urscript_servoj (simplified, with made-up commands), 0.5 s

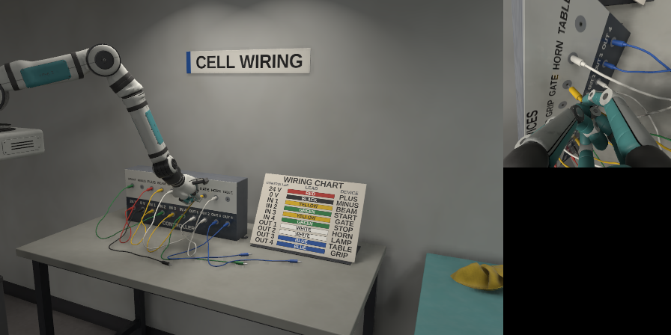R joints 42 66 92 -59 -34 -119, 639 -357 178, 75 -3 -66, -52 61 -60, 15, tips 0 28 97, 4 -4 141, -7 -11 122, -5 3 140, -26 -8 109. Torso joints 953. Base. Camera -724 -1243 643, 89 42 -20, 43 -90 1
servoj([0.7305, 1.1535, 1.6102, -1.0276, -0.5936, -2.0760])
rq_move(231)
set_thumb([0.000, 0.028, 0.097])
set_index([0.004, -0.004, 0.141])
set_middle([-0.007, -0.011, 0.122])
set_ring([-0.005, 0.003, 0.140])
set_little([-0.026, -0.008, 0.109])
set_torso([0.953])
set_base([0.000, 0.000, 0.0000])

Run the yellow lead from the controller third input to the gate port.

servoj([0.7200, 1.1654, 1.5854, -1.0319, -0.5835, -2.0595])
rq_move(227)
set_thumb([0.000, 0.028, 0.100])
set_index([-0.006, 0.002, 0.133])
set_middle([-0.009, -0.013, 0.118])
set_ring([0.004, -0.005, 0.131])
set_little([-0.026, -0.008, 0.108])
set_base([0.000, 0.000, -0.0001])
